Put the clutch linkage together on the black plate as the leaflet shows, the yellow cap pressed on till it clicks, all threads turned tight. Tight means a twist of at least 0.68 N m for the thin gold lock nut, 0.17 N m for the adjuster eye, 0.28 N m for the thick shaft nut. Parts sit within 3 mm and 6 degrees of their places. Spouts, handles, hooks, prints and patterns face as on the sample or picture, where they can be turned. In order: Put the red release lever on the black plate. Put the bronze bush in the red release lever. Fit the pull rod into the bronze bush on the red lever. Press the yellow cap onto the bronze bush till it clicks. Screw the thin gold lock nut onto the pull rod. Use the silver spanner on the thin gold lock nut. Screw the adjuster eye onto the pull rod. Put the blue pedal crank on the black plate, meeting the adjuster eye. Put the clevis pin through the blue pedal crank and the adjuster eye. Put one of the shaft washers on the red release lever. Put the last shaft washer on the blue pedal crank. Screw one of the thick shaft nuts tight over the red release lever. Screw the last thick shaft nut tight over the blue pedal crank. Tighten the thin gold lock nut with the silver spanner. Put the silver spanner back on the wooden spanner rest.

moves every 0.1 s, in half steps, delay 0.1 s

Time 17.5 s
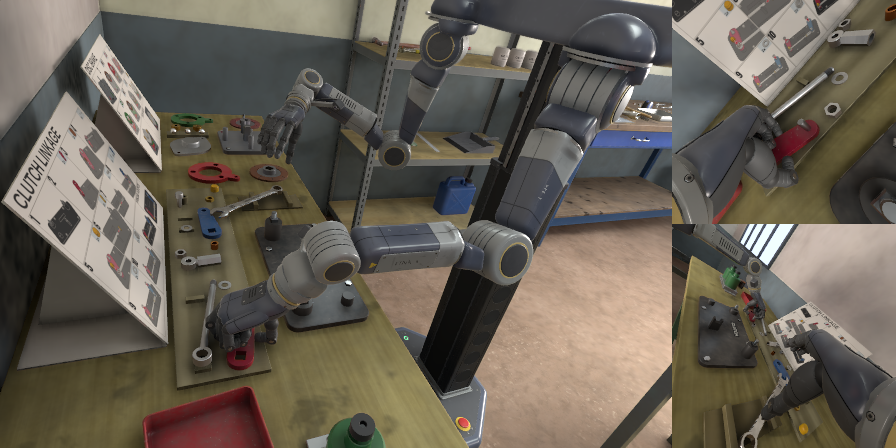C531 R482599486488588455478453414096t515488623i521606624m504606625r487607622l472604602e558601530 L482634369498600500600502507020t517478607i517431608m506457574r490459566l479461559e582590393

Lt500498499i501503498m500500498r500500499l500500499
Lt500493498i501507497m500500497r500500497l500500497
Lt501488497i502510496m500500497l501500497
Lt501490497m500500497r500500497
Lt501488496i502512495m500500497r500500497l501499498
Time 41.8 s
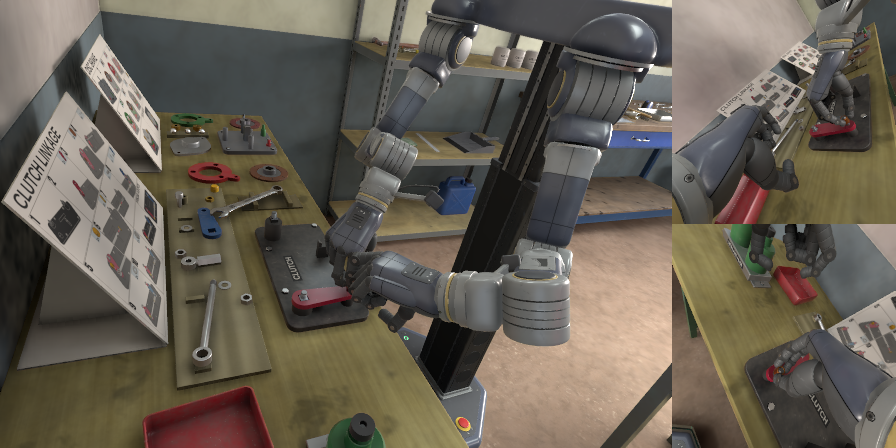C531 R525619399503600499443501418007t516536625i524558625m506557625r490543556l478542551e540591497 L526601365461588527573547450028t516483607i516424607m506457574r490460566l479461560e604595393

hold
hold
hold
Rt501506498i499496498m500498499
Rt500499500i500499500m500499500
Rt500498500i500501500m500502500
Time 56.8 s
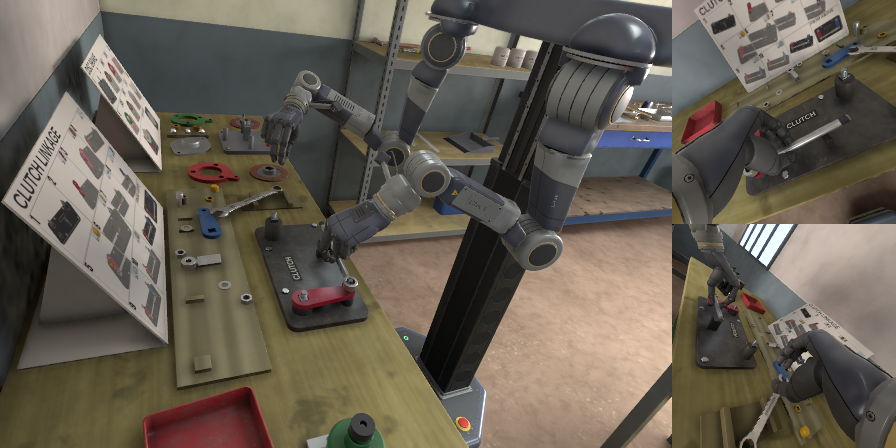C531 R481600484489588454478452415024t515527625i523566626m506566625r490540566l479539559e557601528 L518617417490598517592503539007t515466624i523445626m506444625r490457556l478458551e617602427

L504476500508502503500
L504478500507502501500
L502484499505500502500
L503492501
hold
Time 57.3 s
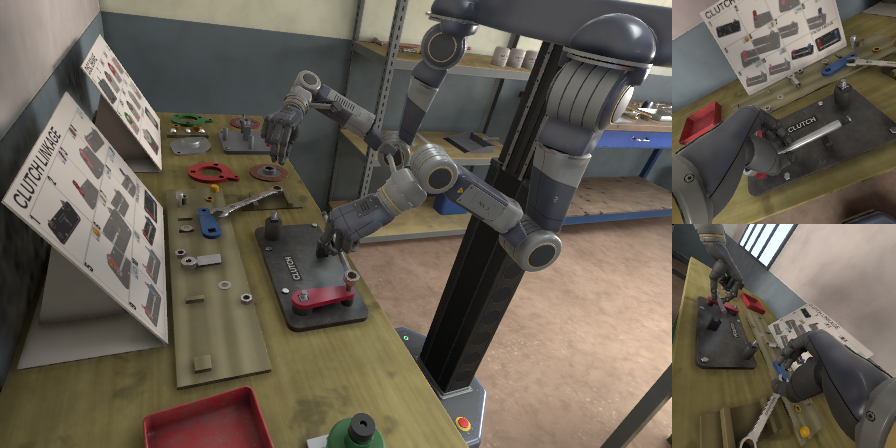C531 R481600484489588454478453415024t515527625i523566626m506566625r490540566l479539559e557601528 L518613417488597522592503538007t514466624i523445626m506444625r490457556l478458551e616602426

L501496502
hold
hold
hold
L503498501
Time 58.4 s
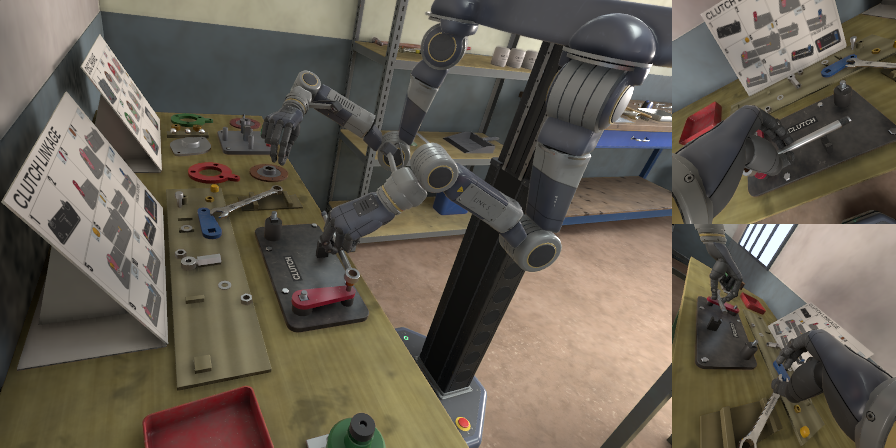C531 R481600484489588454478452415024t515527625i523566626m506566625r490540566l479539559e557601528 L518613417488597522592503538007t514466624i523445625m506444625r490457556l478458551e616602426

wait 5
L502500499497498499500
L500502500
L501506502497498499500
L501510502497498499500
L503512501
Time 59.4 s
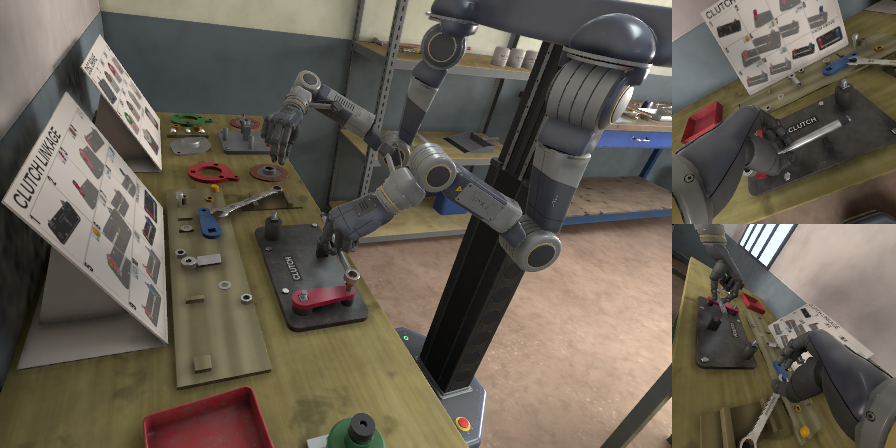C531 R481600484489588454478452415024t515527625i523566626m506566625r490540566l479539559e557601528 L518614417488597520592503540007t514466624i523445625m506444625r490457556l478458551e616602426

L502510499
L502508499
L501504502500500500500
Lt504488496m500503499
L502500499
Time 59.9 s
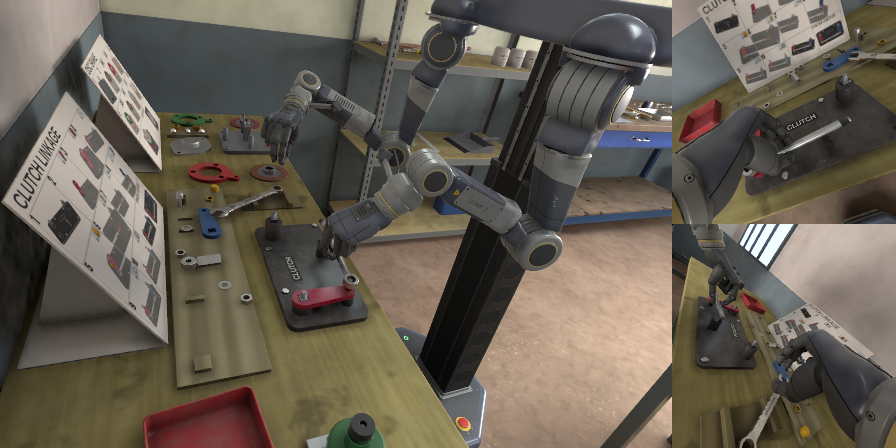C531 R481600484489588454478452415024t515527625i523566626m506566625r490540566l479539559e557601528 L518616417489597519592503540007t514466624i523445625m506444625r490457556l478458551e617602427

L502500499
L502500499
L504500498
L504500500
hold
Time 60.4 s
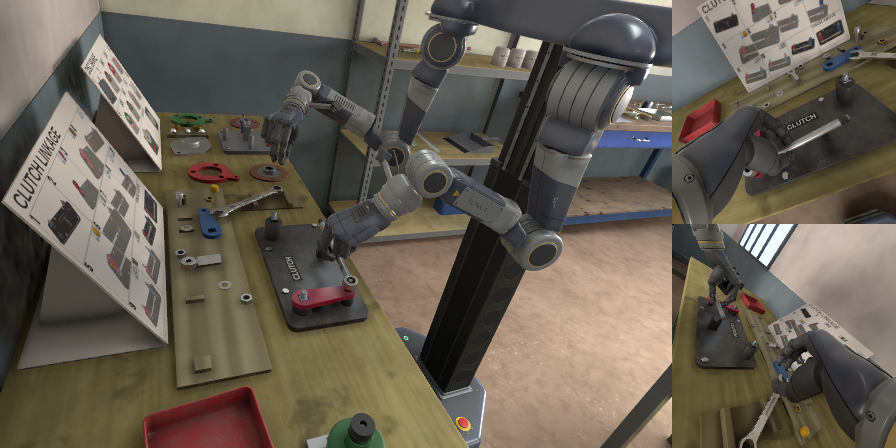C531 R481600484489588454478452415024t515527625i523566626m506566625r490540566l479539559e557601528 L518617417489597519592503540007t515466624i523445625m506443625r490457556l478458551e618602427

L503498503
L503500503
L502500504
L499500503
L496500502
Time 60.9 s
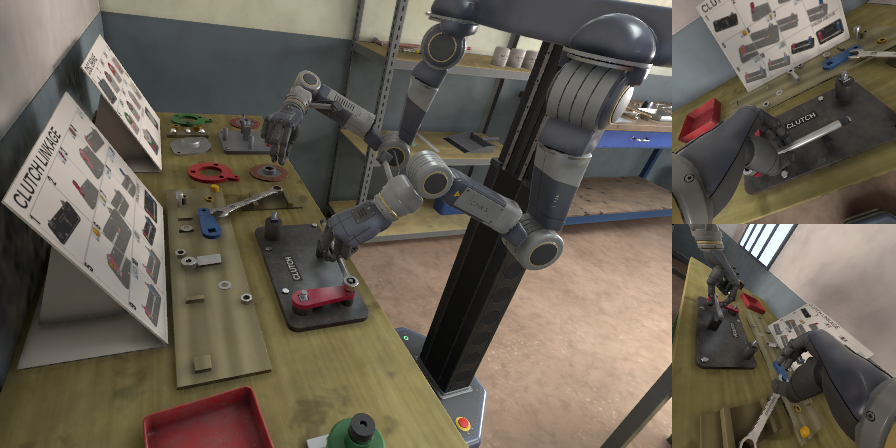C531 R481600484489588454478453415024t515527625i523566626m506566625r490540566l479539559e557601528 L518617417489597519592503540007t515466624i523445625m506443625r490457556l478458551e618602427

L498500501
L502498499
L504498498
L506500498
hold
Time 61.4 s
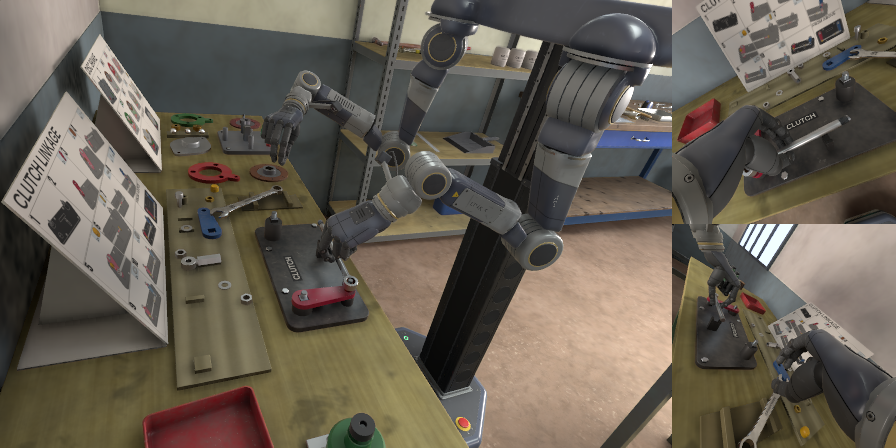C531 R481600484489588454478452415024t515527625i523566626m506566625r490540566l479539559e557601528 L518618417489597519592503540007t515466624i523445625m506444625r490457556l478458551e618602427

L504500500
L503500503
L502500504
L501500502
L500500500
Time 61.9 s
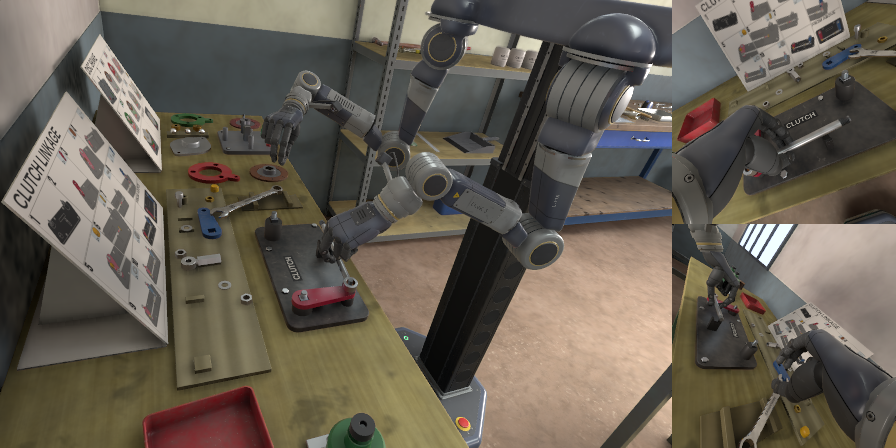C531 R481600484489588454478453415024t515527625i523566626m506566625r490540566l479539559e557601528 L518618417489597519592503540007t515466624i523445625m506443625r490457556l478458551e618602428

hold
hold
hold
hold
L503500501497500499500t502488497i499507498
L504502498495500498500
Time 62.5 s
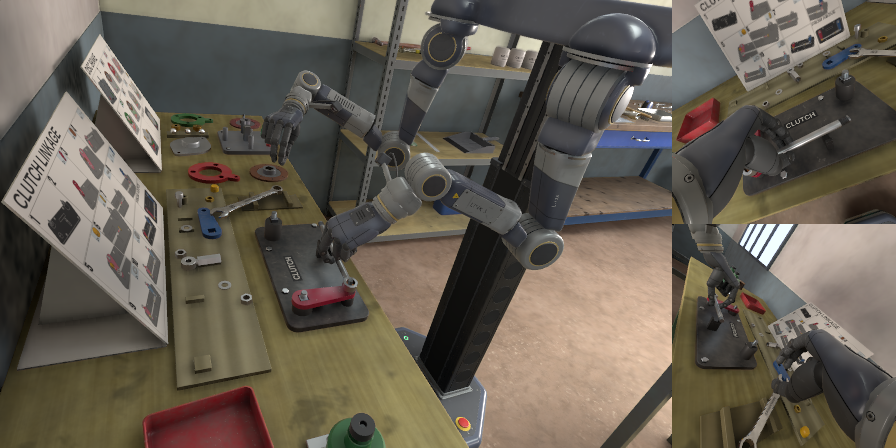C531 R481600484489588454478452415024t515527625i523566626m506566625r490540566l479539559e557601528 L518618417489598519592503540007t515466624i523445625m506443625r490457556l478458551e618602428

L504504498492498497500
L504506498490498497500
L504506498490500497500
L503508501490500497500
L501506502492500497500
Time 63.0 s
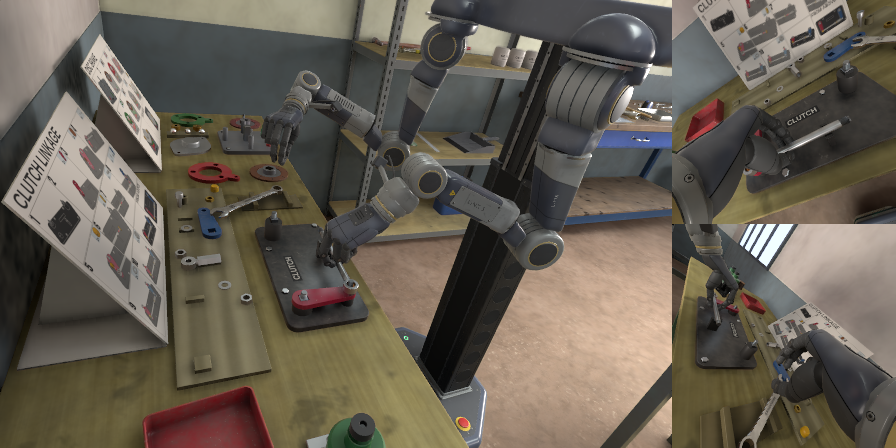C531 R481600484489588454478452415024t515527625i523566626m506566625r490540566l479539559e557601528 L518621416492599510592504540007t515466624i523444625m506443625r490457556l478458551e618602427

L503504501495500498500
L502502499
hold
hold
hold
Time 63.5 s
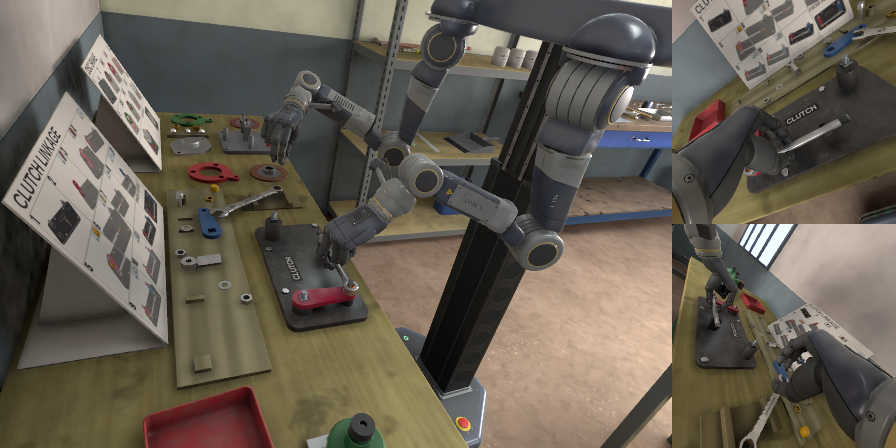C531 R481600484489588454478452415024t515527625i523566626m506566625r490540566l479539559e557601528 L518622417493599508592503540007t515466624i523444626m506443625r490457556l478458551e618602427

Lt501494498i499504498m500502499
Lt500501500i500501500m500501500
Lt500502500i500498500m500498500
Lt500503500i500497500m500497500
Lt500503500i500496500m500496500
Lt500505500i500492500m500493500r500501502l500501501
L503500501t500503500r501503503l501503503
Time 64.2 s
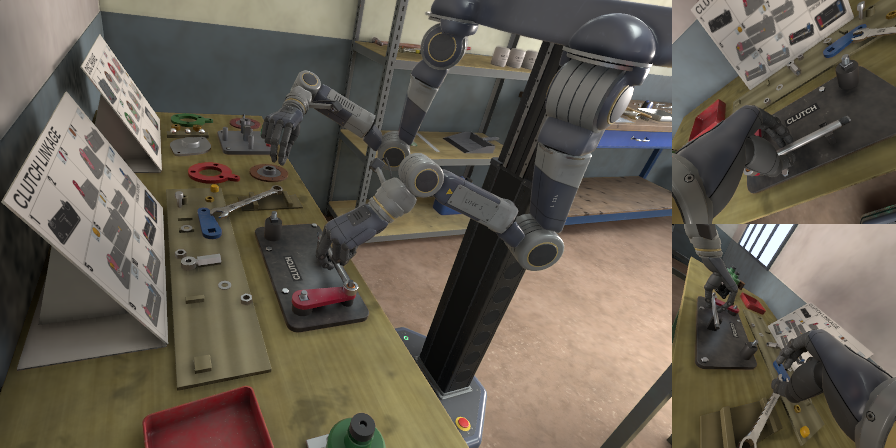C531 R481600484489588454478452415024t515527625i523566626m506566625r490540566l479539559e557601528 L518621417493599508592504540017t514470625i523439626m506438626r490457556l478458551e618602427

Li500496500r500502506l501502506
Lm500499500r500501504l501501504
Lr500500503l500500503
Lr500500502l500500502
Lr500500502
Lr500500502l500500502
Lr500500502
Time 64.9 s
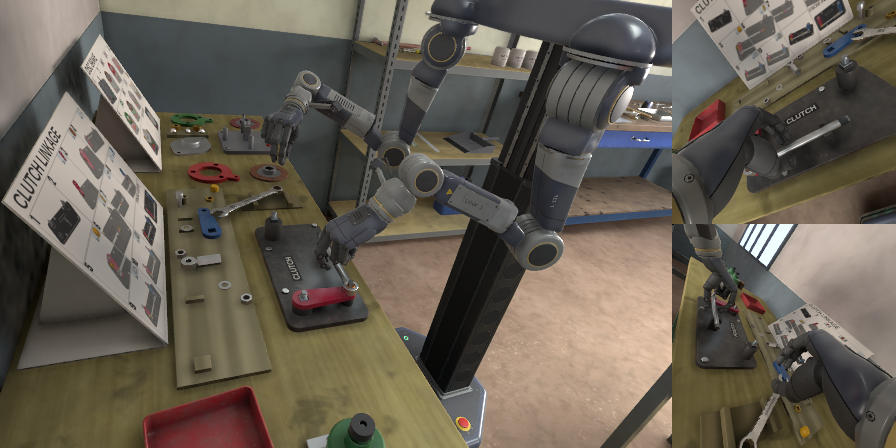C531 R481600484489588454478452415024t515527625i523566626m506566625r490540566l479539559e557601528 L518622417493599508592503540022t514472625i523435626m506435625r490460564l478460558e618602427

Lr500500502
R500500500502502499500t500497500i500504500m500504500 L502496499t501494500i500506500m500505500r500500502l501501501
R494504500503506497500 L502488499
R484508502504512494500 L503478497i500506500m500505500
R474512504507520491500 L502468495498502501500t500495500i500505500m500506500
R466516505510526487500 L505464487499508503500t500499499i500502499m500501499
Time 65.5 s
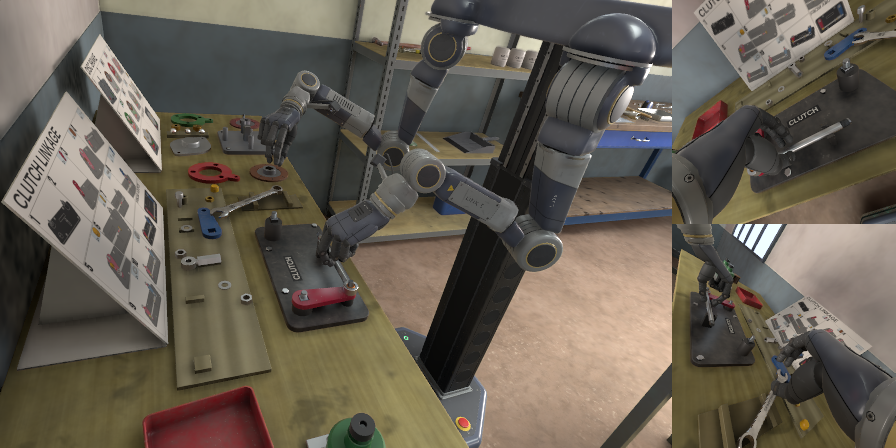C531 R477602485489590458468457416031t515524625i523570626m507570625r490540566l479539559e556601528 L518617416493599507592504539010t515466625i523441626m506440626r490460566l479461559e616602425

R459520506510530487500 L507466475499514507500t500494498i500504498m500503498r500500499l500499499
R457520507511532489500 L509470459500522511500t500499499i500502499m500501499r500500501l500499500
R457520507513532488500 L511478448499528513500t500495499i500503500m500504500r500500499
R455522507513532488500 L512484441500530515500t500493498i499504499m500505499r500500497l500500498
R455522506513534490500e481494506 L514486438498532516500t501491498i499505499r500500497l501500497
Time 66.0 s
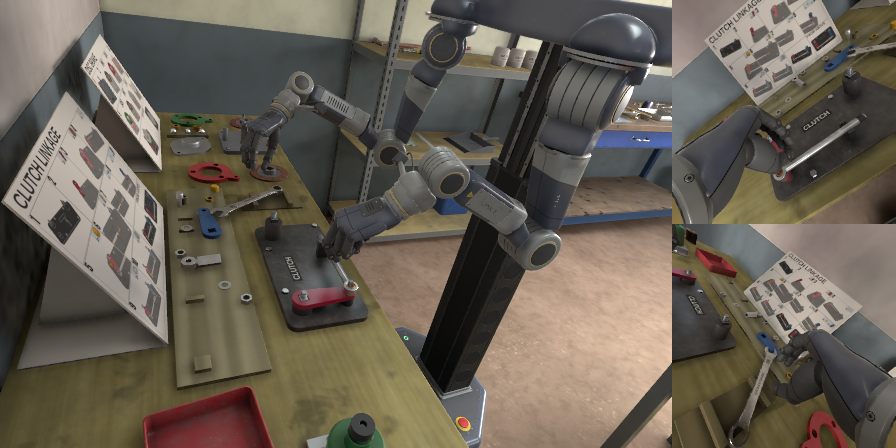C531 R465609487490595471440471425031t515524625i523570626m507570625r490540566l479539559e552600528 L520610405484598509597514519000t516460623i523446625m506445624r490460565l479460559e616602427

R455522507513534490500 L514486438498534516500t499502502i500498501m500499501r500500501l500501501
R455520507513532488500 L514486438498534516500t500504501i500499501m500499501l500500502
R455520506513532488500 L512484439499532518500t500505502i501497501m500498502l500500502
R455522506513534490500 L512484439499532518500l500500501
R457522507513534490500 L512486441498532516500
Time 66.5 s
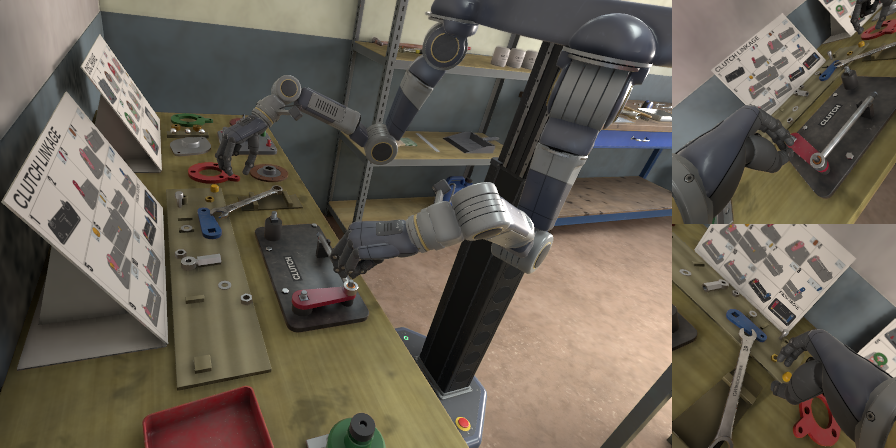C531 R452615489494599486417488446031t515524625i523570626m507570625r490540566l479539559e545597529 L523606388472595514595529489003t515462624i524444626m506445626r490460566l479461559e610602421

R455522507513534490500 L514486440498534516500
R457520507512532493500 L514484438498534516500e476488430
R461518505510528494500 L512484439498532516500
R470514506509522496500 L511486442500530515500
R480510504508516499500 L511488448499528513500
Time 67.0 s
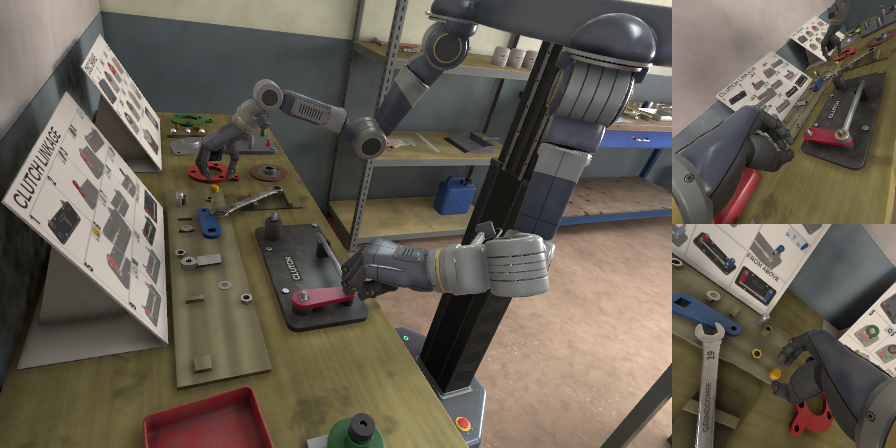C531 R441621491500600497405499470031t515524625i523570626m507570625r490540566l479539559e535593526 L526602371464590522581543460004t515463625i524444626m506444626r490460566l478461560e603599403

R491504504504510500500 L509488459498522512500
R499500503 L506492474499514507500
R501498502500500500500 L505494487500508504500
L503496497
hold
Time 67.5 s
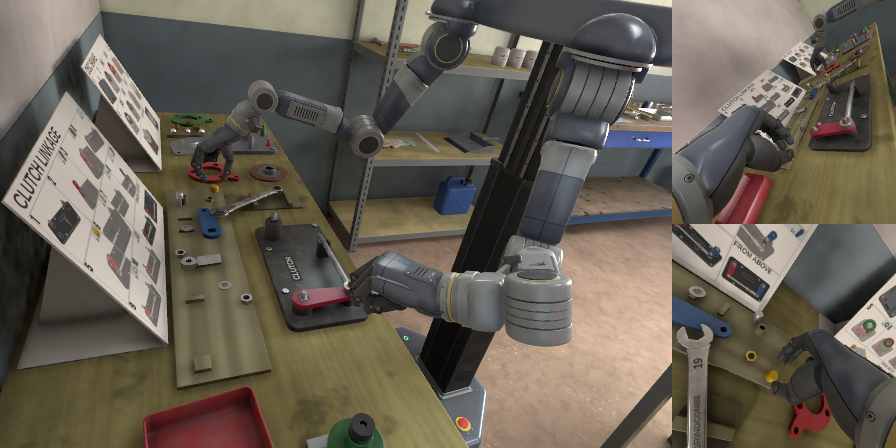C531 R439622491500600500404500474031t515524625i523570626m507570625r490540566l479539559e534592525 L527600364461588527573547450004t515463625i524444626m506444626r490460566l478461560e600596395

hold
hold
hold
L501500502
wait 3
R503508501 L503500501
R503518503
R502524504
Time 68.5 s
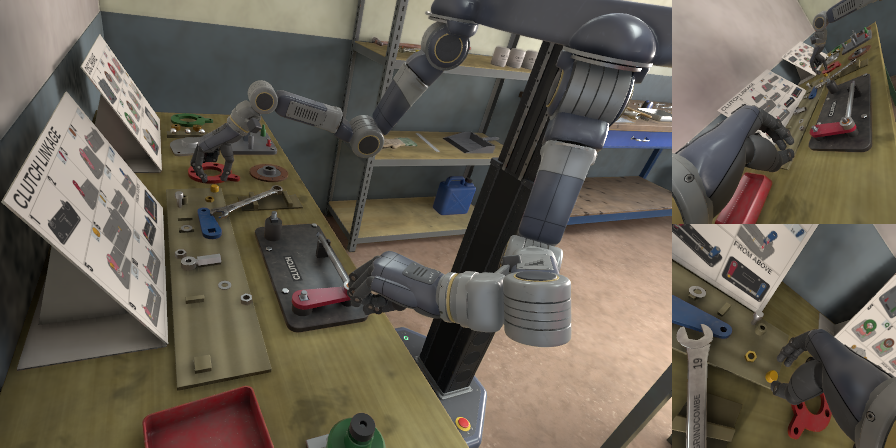C531 R439623492500600500404500474031t515524625i523570626m507570625r490540566l479539559e535593525 L527601365461588526573547451004t515463625i524444626m506444626r490460566l478461560e600596395

R499526503
R501522502 L501498502
R503514501
R503506501
hold
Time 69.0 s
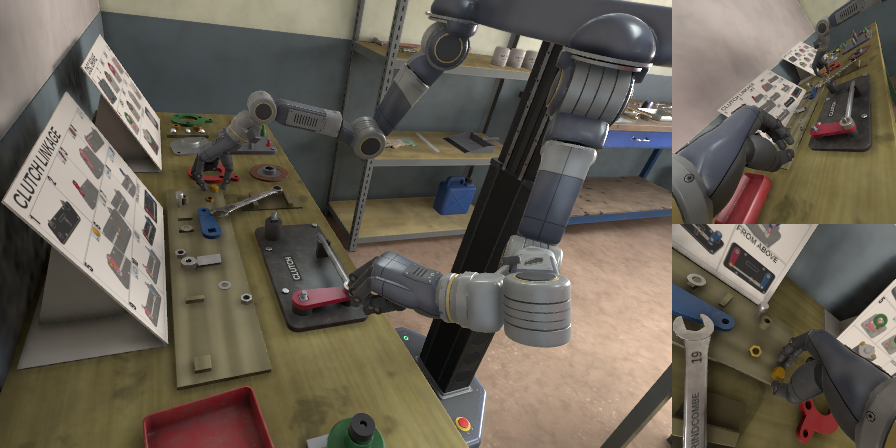C531 R439629492500600500404500474031t515524625i523570626m507570625r490540566l479539559e536593525 L527601365461588527573547451004t515463625i524444626m506444626r490460566l478461560e600596395

hold
Rt500507500i500494500m500495500
hold
Ri500494500
Rt500505500i500494500m500495500
Rt500505500i500494500m500495500
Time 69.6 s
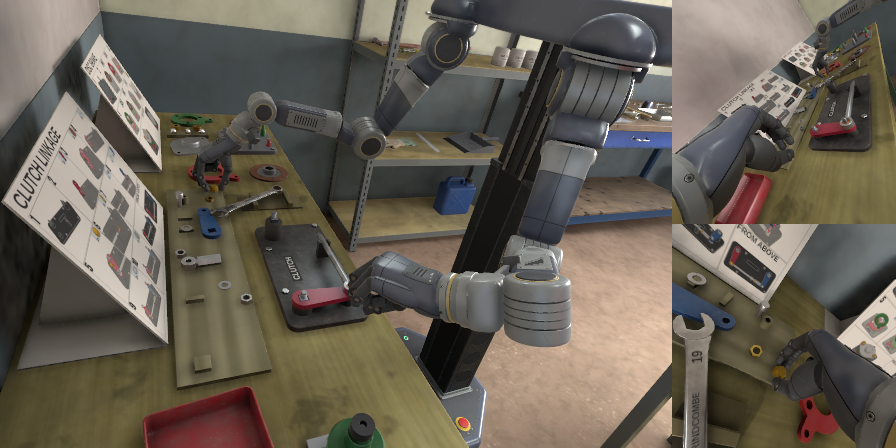C531 R439629492500600500404500474019t515531625i523564626m506565625r490540566l479539559e536593525 L527601365461588526573547451004t515463625i524444626m506444626r490460566l478461560e600596395

Rt500505500i500494500m500495500
Rt500500499i500499499m500498500
R503500501t501507498i499496499m500498499
Rt501513496i499494498m499496498r500500497l500501498
Rt502518494i499492497m499494497l501500497
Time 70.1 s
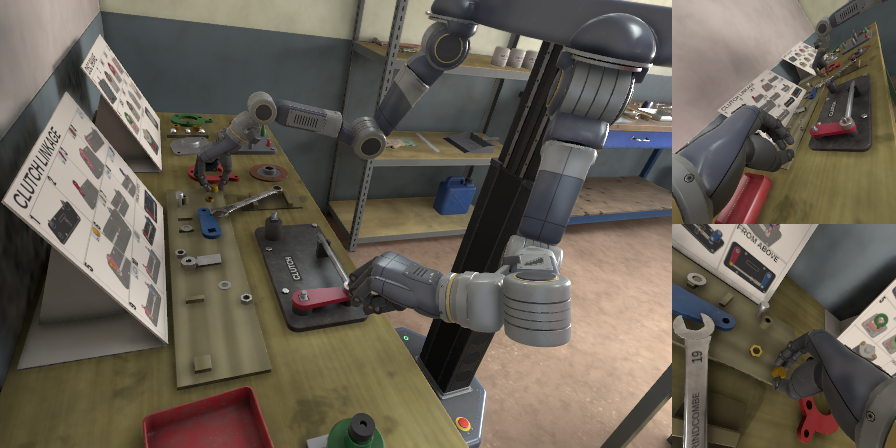C531 R439629492500600500404500474015t515531625i524561626m507562625r490540566l479539559e536593525 L527601365461588526573547451004t515463625i524444626m506444626r490460566l478461560e600596395

Rt502516495r500500497
Ri498491497r500500497l501500497
Rr500500497
Rl500500498
Rr500500497l500500498
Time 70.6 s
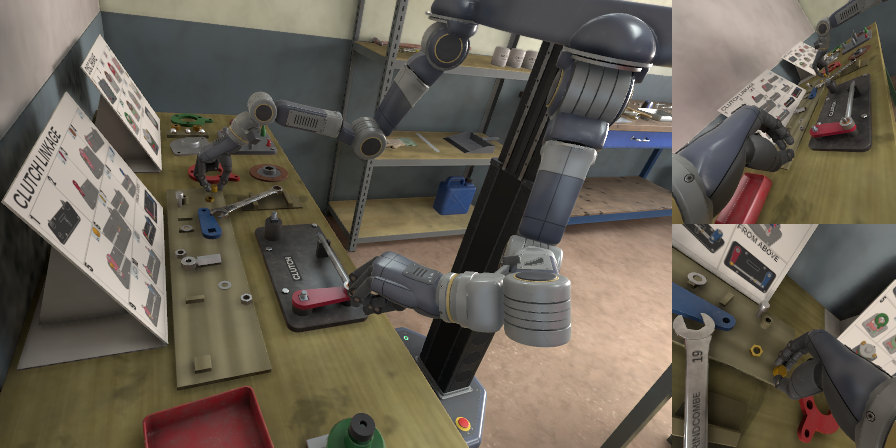C531 R439629492500600500404500474013t515534624i524561626m506561625r490540561l479539555e536593525 L527601365461588526573547451004t515463625i524444626m506444626r490460566l478461560e600596395

hold
Rr500501497l500501498
hold
hold
R501496502r499501499l500501499
R501492502
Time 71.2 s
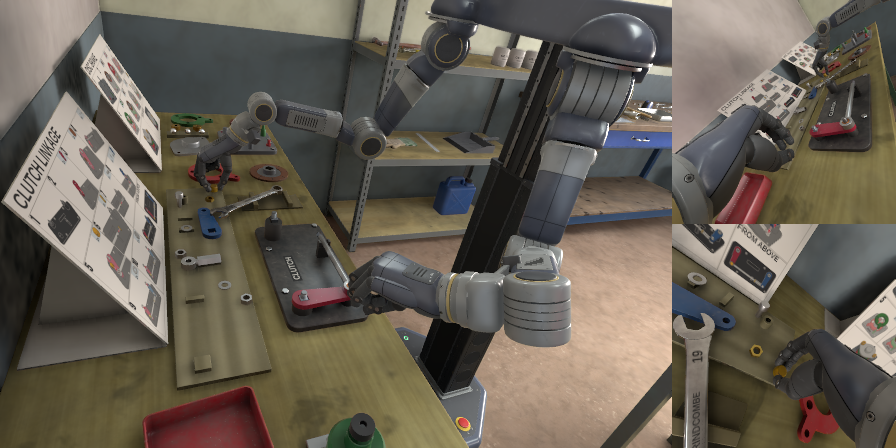C531 R439629492500600500404500474013t515534624i524561626m506561625r490541557l479540552e536593525 L527601365461588526573547451004t515463625i524444626m506444626r490460566l478461560e600596395

R503486501
R504480500i498490497r500501499l500501499
R507464495500498500500
R510448492500494500500
R517434484500490500500
